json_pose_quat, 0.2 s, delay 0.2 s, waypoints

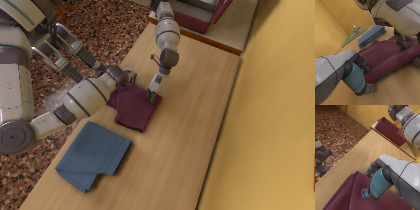R 496 -86 824, -1 -9 -100, 1 100 -9, 49, tips 21 23 153, 30 93 155, 6 93 154. L 674 -89 825, 0 -13 -99, 0 99 -13, 49, tips 22 -23 153, 30 -93 155, 6 -93 155. Base. Camera 840 -507 1699, -12 39 -91, 91 41 5
{"right": {"position": [0.496, -0.086, 0.824], "rotation": [0.002, -0.007, -0.999, 0.046], "gripper": 0.049, "thumb": [0.021, 0.023, 0.153], "index": [0.030, 0.093, 0.155], "middle": [0.006, 0.093, 0.154]}, "left": {"position": [0.674, -0.089, 0.825], "rotation": [0.000, 0.001, 0.998, -0.067], "gripper": 0.049, "thumb": [0.022, -0.023, 0.153], "index": [0.030, -0.093, 0.155], "middle": [0.006, -0.093, 0.155]}, "base": [0.000, 0.000, 0.000]}

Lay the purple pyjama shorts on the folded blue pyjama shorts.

{"right": {"position": [0.496, -0.091, 0.822], "rotation": [0.003, -0.007, -0.999, 0.034], "gripper": 0.036, "thumb": [0.021, 0.029, 0.153], "index": [0.030, 0.083, 0.155], "middle": [0.006, 0.085, 0.154]}, "left": {"position": [0.675, -0.094, 0.823], "rotation": [0.002, 0.001, 0.997, -0.072], "gripper": 0.034, "thumb": [0.022, -0.031, 0.154], "index": [0.030, -0.083, 0.155], "middle": [0.006, -0.083, 0.155]}}
